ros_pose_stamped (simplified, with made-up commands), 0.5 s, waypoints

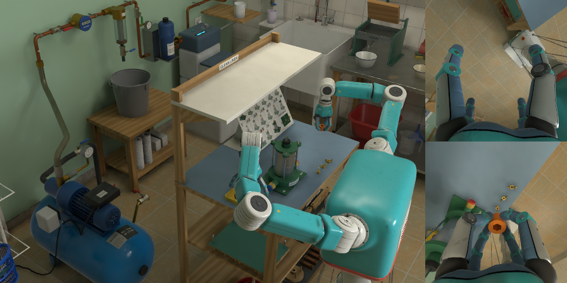R 357 -526 223, 1 -1 -100, -93 37 -1, 21, tips 0 -16 123, 17 0 123, 0 19 123, -16 0 123. L 416 179 312, 0 0 -100, 0 -100 0, 126, tips 0 73 123, 73 0 123, 0 -73 123, -73 0 123. Base. Camera -155 1532 1486, 39 -74 -55, -88 -47 0
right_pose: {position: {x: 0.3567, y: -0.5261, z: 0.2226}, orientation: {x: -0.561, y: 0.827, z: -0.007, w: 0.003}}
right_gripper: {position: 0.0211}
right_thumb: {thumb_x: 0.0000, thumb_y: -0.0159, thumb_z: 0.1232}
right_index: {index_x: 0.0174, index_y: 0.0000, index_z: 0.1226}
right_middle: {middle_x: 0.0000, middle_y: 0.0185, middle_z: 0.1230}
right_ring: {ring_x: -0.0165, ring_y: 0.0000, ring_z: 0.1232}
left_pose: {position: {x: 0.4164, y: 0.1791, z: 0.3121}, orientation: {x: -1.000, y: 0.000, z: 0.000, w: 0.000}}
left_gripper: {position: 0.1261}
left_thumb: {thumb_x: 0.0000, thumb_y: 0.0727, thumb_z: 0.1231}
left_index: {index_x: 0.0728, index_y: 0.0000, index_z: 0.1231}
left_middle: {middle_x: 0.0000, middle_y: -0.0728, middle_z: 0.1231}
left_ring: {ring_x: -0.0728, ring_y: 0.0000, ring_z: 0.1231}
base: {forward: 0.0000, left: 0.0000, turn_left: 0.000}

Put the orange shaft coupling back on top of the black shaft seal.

right_pose: {position: {x: 0.4067, y: -0.4322, z: 0.2875}, orientation: {x: -0.574, y: 0.819, z: -0.002, w: 0.001}}
right_gripper: {position: 0.0062}
right_thumb: {thumb_x: 0.0000, thumb_y: -0.0079, thumb_z: 0.1189}
right_index: {index_x: 0.0074, index_y: 0.0000, index_z: 0.1176}
right_middle: {middle_x: 0.0000, middle_y: 0.0066, middle_z: 0.1170}
right_ring: {ring_x: -0.0044, ring_y: 0.0000, ring_z: 0.1171}
left_pose: {position: {x: 0.4166, y: 0.1791, z: 0.3121}, orientation: {x: -1.000, y: 0.000, z: 0.000, w: 0.000}}
base: {forward: -0.0002, left: -0.0001, turn_left: 0.000}
